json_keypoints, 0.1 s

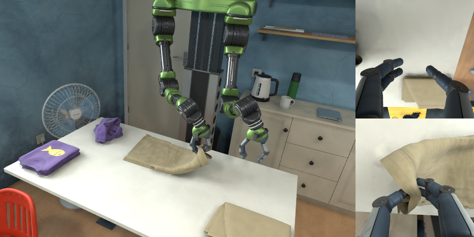R 472 222 115, 0 4 -100, 11 -99 -4, 0, tips 0 -8 141, 12 9 145, -12 10 145. L 497 472 183, 0 0 -100, 9 100 0, 47, tips 0 32 146, 12 -32 147, -12 -32 147. Base. Camera 1528 537 798, -83 -35 -42, -42 90 7
{"right": {"points": [472.9, 217.7, 234.6, 471.2, 232.6, 115.1, 473.4, 212.3, 114.3], "thumb": [0.0, -8.0, 141.4], "index": [11.5, 9.3, 145.2], "middle": [-11.5, 9.9, 145.2]}, "left": {"points": [496.4, 472.4, 302.5, 499.7, 505.9, 182.5, 493.7, 438.8, 182.5], "thumb": [0.0, 32.4, 145.7], "index": [11.5, -31.8, 146.7], "middle": [-11.5, -32.2, 146.8]}, "base": [0.0, 0.0, 0.000]}

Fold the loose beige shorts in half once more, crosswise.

{"right": {"points": [477.4, 187.2, 266.4, 474.4, 208.0, 147.8, 476.6, 188.2, 146.0], "thumb": [0.0, 8.9, 132.5], "index": [11.5, -6.4, 137.9], "middle": [-11.5, -7.1, 137.1]}, "left": {"points": [496.4, 472.3, 302.4, 499.7, 505.8, 182.4, 493.8, 439.0, 182.4], "thumb": [0.0, 32.7, 145.7], "index": [11.5, -31.3, 146.5], "middle": [-11.5, -32.1, 146.9]}, "base": [0.0, -0.2, 0.000]}
